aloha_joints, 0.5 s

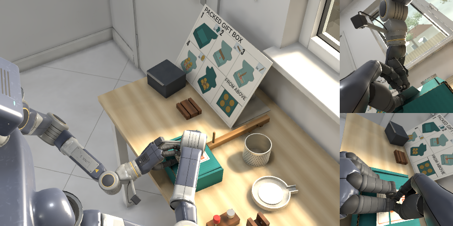R joints 24 72 -82 75 75 -56 -7, 567 2 878, 0 1 -100, 57 82 1, 0, tips 12 43 123, 19 49 125, 6 45 63, -10 43 56, -22 42 51. L joints 36 32 -109 91 -78 -70 105, 524 5 894, 91 -6 -40, -40 2 -91, 19, tips 15 -28 125, 24 -62 125, 6 -63 126, -10 -42 58, -22 -40 53. Torso joints 538. Base. Camera 58 -786 2104, 33 59 -74, 87 -50 -1
[0.625, 0.553, -1.905, 1.580, -1.355, -1.229, 1.840, 0.20, 0.015, -0.028, 0.125, 0.024, -0.062, 0.125, 0.006, -0.063, 0.126, -0.010, -0.042, 0.058, -0.022, -0.040, 0.053, 0.412, 1.254, -1.427, 1.311, 1.301, -0.969, -0.114, 0.00, 0.012, 0.043, 0.123, 0.019, 0.049, 0.125, 0.006, 0.045, 0.063, -0.010, 0.043, 0.056, -0.022, 0.042, 0.051, 0.538, 0.000, 0.000, 0.000]

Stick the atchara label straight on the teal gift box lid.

[0.745, 0.541, -2.049, 1.734, -1.316, -1.272, 1.728, 0.36, 0.015, -0.020, 0.123, 0.024, -0.069, 0.125, 0.006, -0.070, 0.126, -0.010, -0.041, 0.065, -0.021, -0.039, 0.058, 0.408, 1.250, -1.434, 1.305, 1.293, -0.968, -0.116, 0.01, 0.016, 0.052, 0.121, 0.019, 0.041, 0.121, 0.006, 0.044, 0.064, -0.010, 0.043, 0.057, -0.022, 0.042, 0.051, 0.538, 0.000, 0.000, 0.000]
